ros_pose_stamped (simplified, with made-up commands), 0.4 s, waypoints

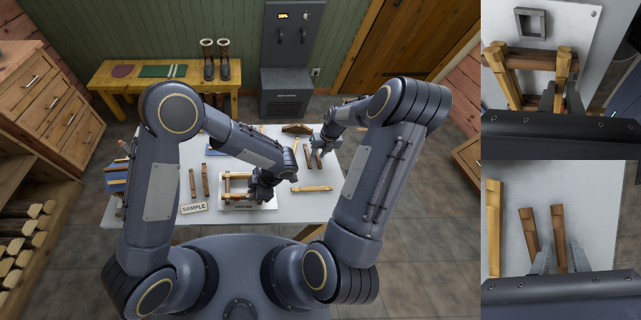R 511 -351 17, 0 0 -100, -3 -100 0, 31. L 314 -47 56, -1 34 -94, -100 1 1, 17. Base. Camera 44 -3 692, 55 -1 -83, -2 -100 0
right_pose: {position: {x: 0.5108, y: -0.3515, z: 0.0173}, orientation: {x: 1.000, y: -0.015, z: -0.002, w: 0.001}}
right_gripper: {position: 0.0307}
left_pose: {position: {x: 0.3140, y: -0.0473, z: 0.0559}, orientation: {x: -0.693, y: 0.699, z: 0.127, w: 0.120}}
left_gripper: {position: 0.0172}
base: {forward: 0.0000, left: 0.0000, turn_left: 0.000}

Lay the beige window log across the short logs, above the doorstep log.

right_pose: {position: {x: 0.5109, y: -0.3515, z: 0.0140}, orientation: {x: 1.000, y: -0.015, z: -0.002, w: 0.001}}
left_pose: {position: {x: 0.3138, y: -0.0470, z: 0.0542}, orientation: {x: -0.693, y: 0.699, z: 0.127, w: 0.120}}
left_gripper: {position: 0.0000}
base: {forward: -0.0001, left: -0.0003, turn_left: 0.000}
